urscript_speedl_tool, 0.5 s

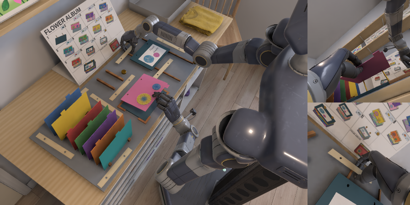R -74 911 959, 0 100 0, -90 0 43, 23, tips 15 27 125, 24 66 125, 6 64 125, -10 40 66, -22 39 60. L 70 849 610, -83 2 56, 1 100 -2, 0, tips 15 -41 123, 23 -51 125, 7 -51 124, -10 -42 56, -22 -42 51. Base. Camera 941, 6 83 56, 100 -7 0

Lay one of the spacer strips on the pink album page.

speedl(in_tool([0.000, 0.000, 0.000, 0.00, 0.00, 0.00]), a=5) # right
rq_move(243) # right
set_thumb([0.001, 0.012, -0.004]) # right
set_index([-0.001, -0.005, 0.000]) # right
set_middle([0.000, -0.006, -0.002]) # right
set_ring([0.000, 0.000, -0.004]) # right
set_little([0.000, 0.000, -0.004]) # right
speedl(in_tool([-0.001, 0.003, -0.002, 0.00, 0.00, 0.00]), a=5) # left
rq_move(255) # left
set_thumb([0.000, 0.000, 0.000]) # left
set_index([0.000, 0.000, 0.000]) # left
set_middle([0.000, 0.000, 0.000]) # left
set_ring([0.000, 0.000, 0.000]) # left
set_little([0.000, 0.000, 0.000]) # left
set_base([0.000, 0.000, 0.000])
